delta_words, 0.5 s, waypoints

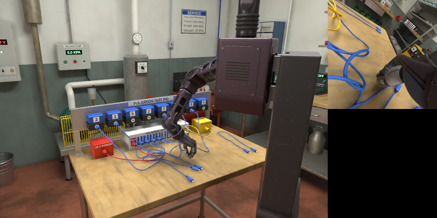R 132 559 1079, 4 100 5, 99 -4 -11, 0, tips 12 35 105, 18 42 105, 3 41 105, -11 42 102, -23 44 92. Base. Camera 1414, 0 28 96, 100 0 0

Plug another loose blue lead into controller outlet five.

R left 15 away 24 tipaway 0 open 1t501505499i500498500m500499499r500501500l500500500 B500500500
